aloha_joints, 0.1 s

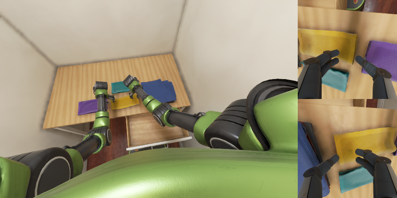R joints -28 25 61 -23 -97 -64, 557 12 908, 0 25 -97, -1 97 25, 40, tips 0 -29 146, 12 28 146, -12 28 146. L joints 0 14 77 -26 -91 -90, 555 237 907, 0 -24 -97, -1 97 -24, 40, tips 0 29 146, 12 -28 147, -12 -28 147. Torso joints 787. Base. Head -12 64. Camera 98 -12 1772, 43 -9 -90, -21 -98 0
[0.002, 0.249, 1.337, -0.454, -1.588, -1.570, 0.32, 0.000, 0.029, 0.146, 0.012, -0.028, 0.147, -0.012, -0.028, 0.147, -0.480, 0.440, 1.059, -0.405, -1.697, -1.113, 0.31, 0.000, -0.029, 0.146, 0.012, 0.028, 0.146, -0.012, 0.028, 0.146, 0.787, 0.000, 0.000, 0.000, -0.211, 1.116]

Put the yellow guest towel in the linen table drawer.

[0.002, 0.262, 1.308, -0.454, -1.575, -1.564, 0.32, 0.000, 0.029, 0.146, 0.012, -0.028, 0.147, -0.012, -0.028, 0.147, -0.477, 0.451, 1.035, -0.403, -1.687, -1.112, 0.31, 0.000, -0.029, 0.146, 0.012, 0.027, 0.146, -0.012, 0.027, 0.146, 0.787, 0.001, 0.000, 0.000, -0.210, 1.116]
